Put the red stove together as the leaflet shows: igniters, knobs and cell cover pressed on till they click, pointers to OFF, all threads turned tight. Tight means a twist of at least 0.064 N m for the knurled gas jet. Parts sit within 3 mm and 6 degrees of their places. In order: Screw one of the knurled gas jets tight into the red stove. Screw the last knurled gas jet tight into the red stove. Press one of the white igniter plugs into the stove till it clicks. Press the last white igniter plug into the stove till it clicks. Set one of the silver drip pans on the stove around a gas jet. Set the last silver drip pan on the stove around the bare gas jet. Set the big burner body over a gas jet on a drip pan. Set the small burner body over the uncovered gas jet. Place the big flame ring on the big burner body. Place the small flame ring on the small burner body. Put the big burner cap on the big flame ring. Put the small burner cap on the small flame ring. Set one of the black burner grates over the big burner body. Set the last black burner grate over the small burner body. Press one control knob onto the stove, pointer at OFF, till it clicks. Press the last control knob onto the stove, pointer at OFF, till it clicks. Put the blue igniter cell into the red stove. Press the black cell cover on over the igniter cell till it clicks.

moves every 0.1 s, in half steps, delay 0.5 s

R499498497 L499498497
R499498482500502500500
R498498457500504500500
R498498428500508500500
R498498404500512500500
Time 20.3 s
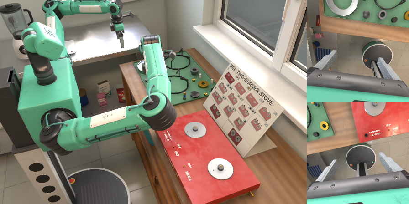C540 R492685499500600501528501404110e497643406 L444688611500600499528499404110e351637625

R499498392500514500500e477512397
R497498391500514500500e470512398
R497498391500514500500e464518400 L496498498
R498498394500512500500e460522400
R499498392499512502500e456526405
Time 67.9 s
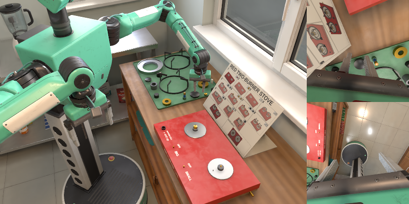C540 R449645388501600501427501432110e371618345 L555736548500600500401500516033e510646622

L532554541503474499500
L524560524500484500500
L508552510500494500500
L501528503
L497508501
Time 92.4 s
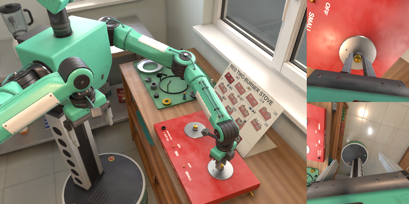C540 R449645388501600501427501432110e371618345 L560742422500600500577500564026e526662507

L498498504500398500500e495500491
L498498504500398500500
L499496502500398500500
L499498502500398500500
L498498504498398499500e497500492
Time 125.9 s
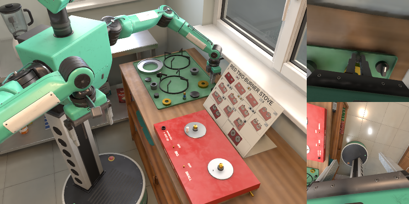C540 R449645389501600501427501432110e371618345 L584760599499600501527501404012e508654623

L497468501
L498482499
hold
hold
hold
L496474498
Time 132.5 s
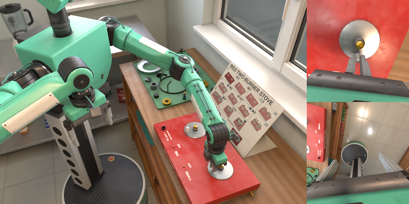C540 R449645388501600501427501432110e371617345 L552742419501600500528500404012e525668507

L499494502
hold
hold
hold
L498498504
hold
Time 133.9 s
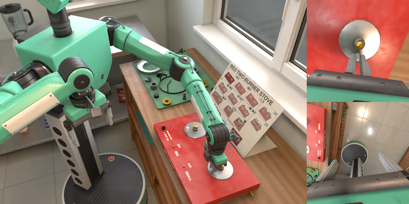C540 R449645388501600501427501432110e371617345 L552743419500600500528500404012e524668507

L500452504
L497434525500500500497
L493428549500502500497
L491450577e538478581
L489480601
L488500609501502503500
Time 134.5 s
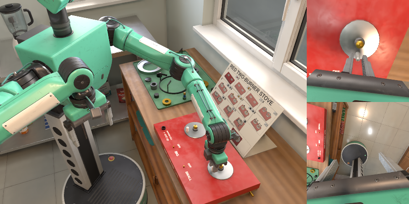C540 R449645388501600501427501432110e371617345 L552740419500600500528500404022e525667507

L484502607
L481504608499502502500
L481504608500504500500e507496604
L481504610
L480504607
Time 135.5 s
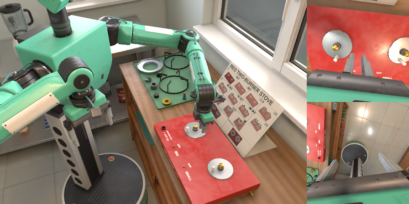C540 R449645388501600501427501432110e371617345 L546728466501600500524499403019e537661556

L474502605500502500500
L472504604
L470502603500502500500
L469502602
L468502600501502503500
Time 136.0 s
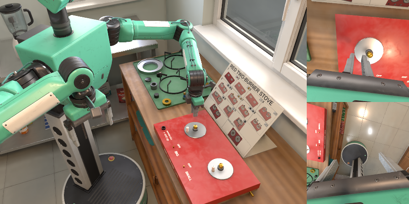C540 R449645388501600501427501432110e371618345 L540729495500600500521500402019e532660584

L467504601501504503500
L466502599
L463502600500502500500
L463502600
L461502599500502500500
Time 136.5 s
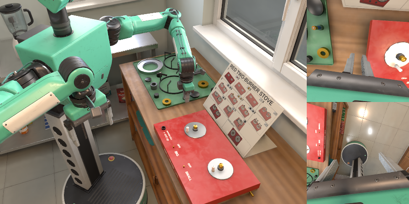C540 R449645388501600501427501432110e371617345 L532730524501600500520500402019e518654611

L461502599
L460502598502502501500
L459502595502504501500e410454543
L459502595e406454536
L458502597500502500500e405450529
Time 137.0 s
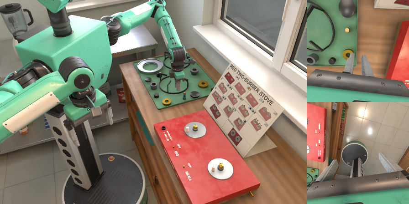C540 R449645389501600501427501432110e371617345 L523731551500600500517500402019e498644633

L454502596
L453502593500502500500
L452502595
L454502596500502500500e423452500
L452502595e430460494
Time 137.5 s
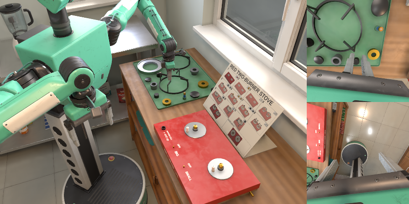C540 R449645389501600501427501432110e371618345 L512732579500600500515500401019e472631646

L449502593500502500500e438458491
L449502593e443460489
L449506591500502500500e452468489
L455524579e474486495
L463544562502502501500e499508502
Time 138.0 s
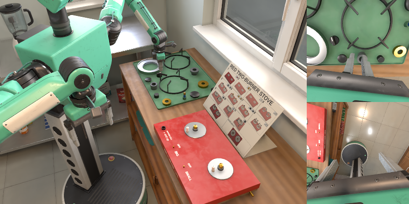C540 R449645388501600501427501432110e371618345 L500733605500600500513500401019e449616648

L478552538
L491544516
L497526501
L498508499
hold
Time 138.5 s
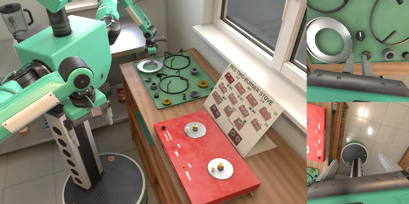C540 R449645388501600501427501432110e371618345 L487737629500600500511500401019e435607646

hold
hold
hold
hold
L497500497
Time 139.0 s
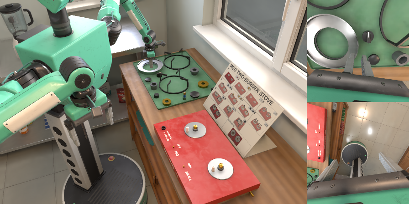C540 R449645389501600501427501432110e371618345 L485746633500600500511500401019e439611647

hold
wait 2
L499514502
L499530502
L499540502e523530508
L498544504e523534508
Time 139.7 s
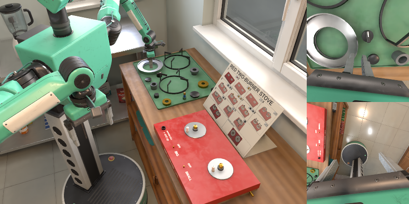C540 R449645389501600501427501432110e371618345 L485746632500600500511500401019e439611647

L498538504501502498500
L497528501
L498514499500500500500
hold
hold
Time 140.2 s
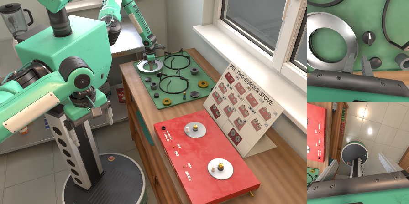C540 R449645388501600501427501432110e371618345 L485753632500600500511500401019e443615648

L497498501500500500481
hold
L498498499
hold
L498496499
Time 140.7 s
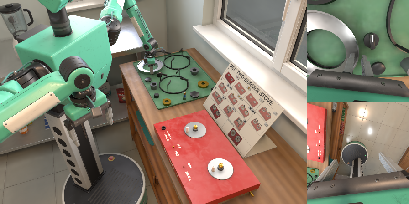C540 R449645389501600501427501432110e371618345 L485758633500600500510500400019e447620649

L497482501
L497468501
L498464499
L496468498
L497480501
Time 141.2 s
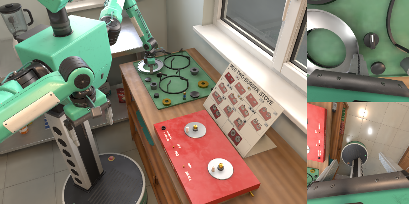C540 R449645389501600501427501432110e371618345 L485758633500600500510500400002e447620649

hold
hold
hold
L499474497e479488497
L505448489e466474493
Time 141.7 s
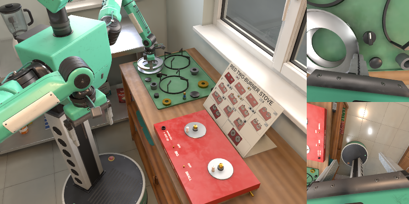C540 R449645389501600501427501432110e371617345 L485751633500600500510500401002e443615648

L518438466
L534440441
L547458422
L552480414e538528509
L554490410e550542510
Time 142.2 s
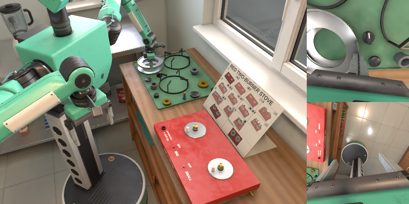C540 R450645389501600501427501432110e371618345 L486747632500600500510500401002e441613648

L551490409e561542506
L547490407e566542504
L548490405e572548500
L545490406
L543490405
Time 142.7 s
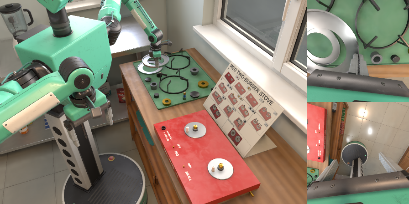C540 R449645388501600501427501432110e371618345 L497736613500600500510500401002e442612648

L541490405
L540490404
L539490401
L537490400
L534490401
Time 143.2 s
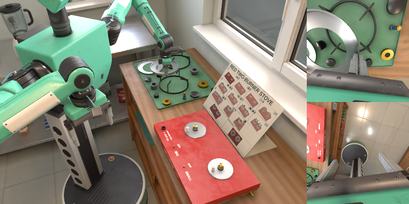C540 R449645389501600501427501432110e371618345 L511734587500600500510500401002e461625648

L532490400
L532490400
L531490400e585538429
L527490398e582534421
L527490398e578530417
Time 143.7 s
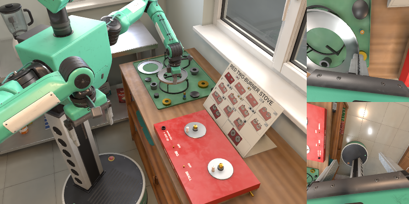C540 R449645389501600501427501432110e371618345 L522732560500600500510500401002e486638640

L525490397
L522488398501502498500
L521488397
L518490398
L518490398e548514401
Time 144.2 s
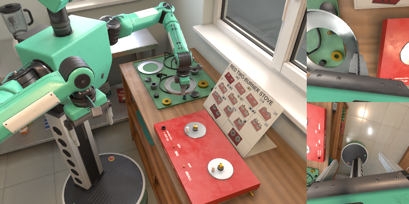C540 R449645388501600501427501432110e371617345 L531730531499600500510500401002e510650622

L517490396e543510396
L512490396e536510398
L512488396e529512394
L510488397e522508398
L509492399e517506396
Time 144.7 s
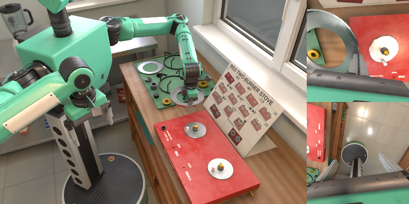C540 R449645388501600501427501432110e371618345 L537728502500600500509500400002e527657597

L507506407e509512403
L504520418e502516413
L501534454
L500536487
L500522504
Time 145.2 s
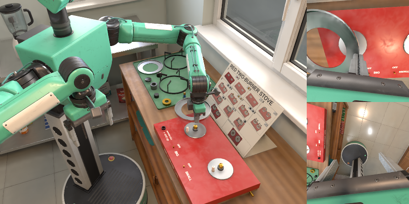C540 R449645388501600501427501432110e371617345 L541726473500600500510500400002e536659569

L499506506
hold
hold
hold
hold
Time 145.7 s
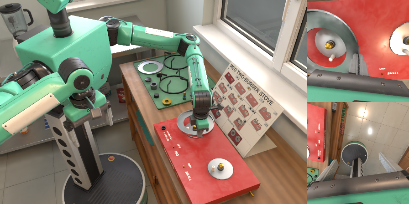C540 R449645388501600501427501432110e371618345 L542733458500600500509500400002e537663551

hold
L499496506
hold
hold
L499498502
hold
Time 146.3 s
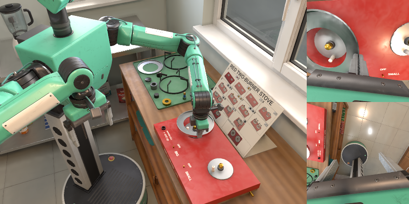C540 R449645388501600501427501432110e371618345 L542733458500600500509500400002e536664551

L499510502502498501500
L499528502504498500500
L502542501504500500500
L502546501
L499540502502500501500
L499526502
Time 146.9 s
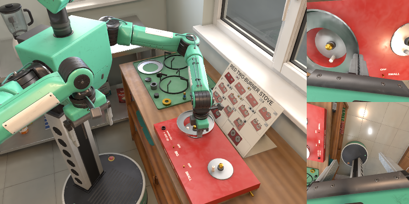C540 R449645388501600501427501432110e371618345 L542734459500600500510500400002e536664552

L498514504
L498504504
hold
hold
L499500502500500500511
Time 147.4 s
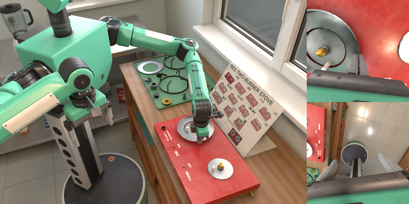C540 R449645388501600501427501432110e371618345 L543745459499600503510503401002e535669549

hold
hold
hold
L498486504e504488495
L498464504
L498442514500500500506
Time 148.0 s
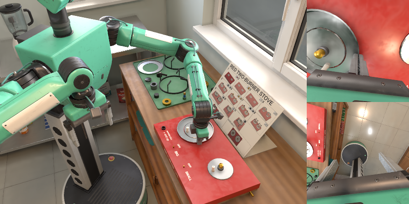C540 R449645388501600501427501432110e371618345 L542746459499600502510502401008e535670549

L494430532498502499500
L491440558496502498500
L486470584496502500500
L483492600497502501500e491486597
L481500604
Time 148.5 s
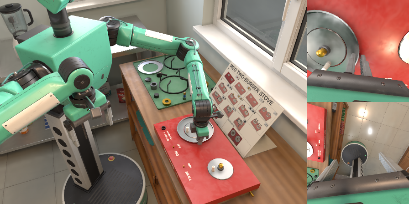C540 R449645388501600501427501432110e371618345 L543743459500600503510503401013e535668549

L480502601500502500500
L479504605500504500500
L477504604
L475502603502502501500
L473502602502504501500
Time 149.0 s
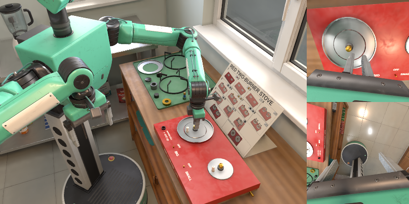C540 R449645388501600501427501432110e371618345 L540731476500600500508500400019e535662569

L471502601
L471502601499502502500e448468586
L471504601
L469502600500502500500
L468502600502504501500
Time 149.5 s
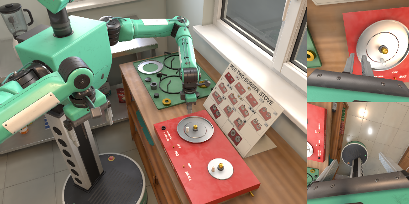C540 R449645388501600501427501432110e371618345 L534732504501600500506500400019e527658596

L466502599502504501500
L464502598
L462502597500502500500
L460502596
L460502596500502500500
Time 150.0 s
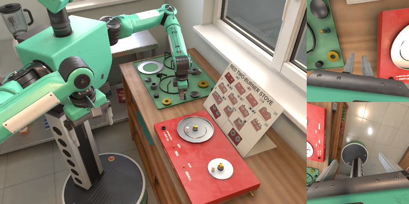C540 R449645388501600501427501432110e371618345 L527733533500600499503499400019e511651621

L459502595500504500500
L459504595e410452534
L457502595500502500500
L455502594500502500500
L453502593502504501500
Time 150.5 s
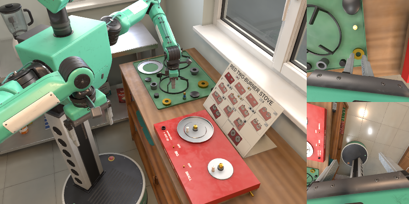C540 R449645389501600501427501432110e371618345 L517734560500600500501500400019e487639639

L453502593e426452503
L453502593500502500500e425452501
L451502592500502500500e432454495
L449502591500502500500e442452491
L448504590500502500500e448458489
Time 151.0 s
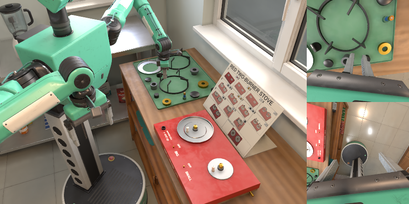C540 R449645389501600501427501432110e371617345 L506735587500600499498499400019e462624648

L447504588500502500500e455462488
L452516581500502500500e473478492
L459538565e497502501
L473552545500502500500e514522508
L488548521
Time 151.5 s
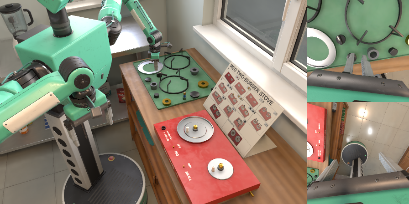C540 R449645389501600501427501432110e371618345 L493736613500600500495500400019e443610647

L496532505
L498512499
hold
hold
hold
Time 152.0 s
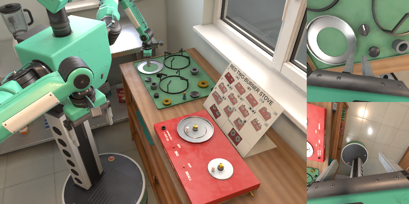C540 R449645388501600501427501432110e371618345 L482744632500600499493499400019e438608646

hold
hold
L499500497
hold
hold
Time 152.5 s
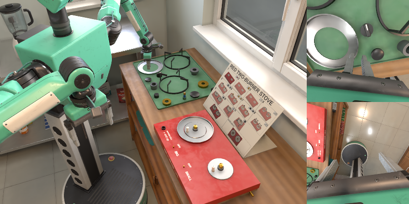C540 R449645388501600501427501432110e371618345 L481748633500600499493499400019e440611647

hold
L497514501503500499500
L497532503
L497544503
L499546502
L499540502502500501500
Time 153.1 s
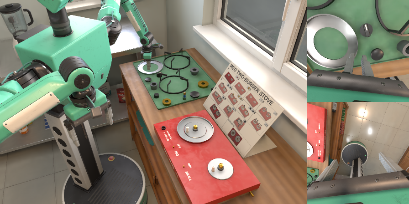C540 R449645389501600501427501432110e371618345 L481748632500600499493499400019e440611647

L497528501e511526505
L496512498
L498502499
hold
L498498499500500500480
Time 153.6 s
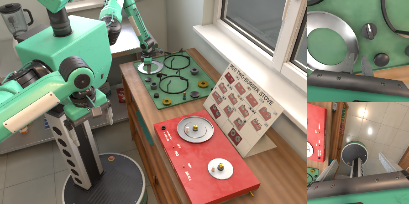C540 R449645389501600501427501432110e371618345 L481758633500600501493501400019e446617649

hold
hold
hold
L497496501
L497484501
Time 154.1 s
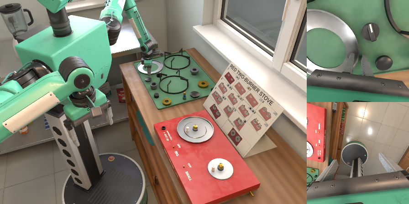C540 R449645389501600501427501432110e371618345 L481761633500600501493501400019e448621649

L497468501
L498464499
L498466499
L498480499
hold
L499498502
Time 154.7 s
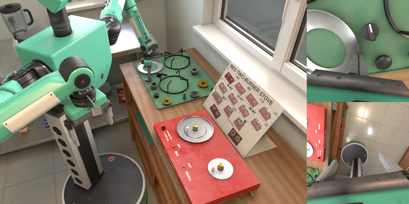C540 R449645389501600501427501432110e371618345 L481760633500600501493501400001e447620649

hold
L500494500
L501474498e484486497
L505452494500502500500e475470493
L520436481500506500500e478464490
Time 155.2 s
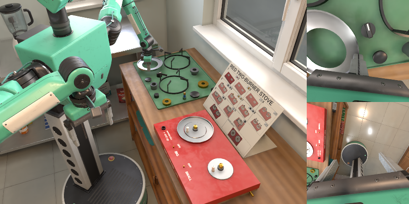C540 R449645388501600501427501432110e371618345 L481754632500600501493501400001e444615648

L539430463498510499500e490468489
L556448444498514499500e511490496
L563472430500518500500e533516504
L563486421500520500500e549530507
L558490417501520498500e557538504
